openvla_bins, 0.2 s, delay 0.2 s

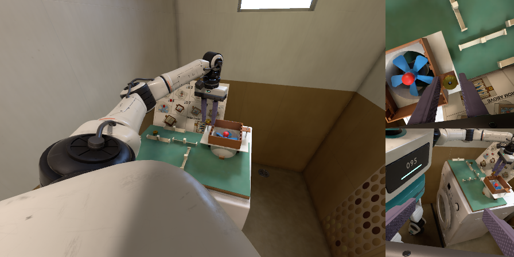R 289 119 -3, -58 14 80, 65 -51 57, 128. L 74 -38 701, 0 81 58, -88 -28 39, 36. Base. Head 63 36. Camera 536, 0 -81 -58

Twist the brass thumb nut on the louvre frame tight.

128 128 128 128 128 128 255 128 128 128 128 120 122 0 128 128 128 128 128
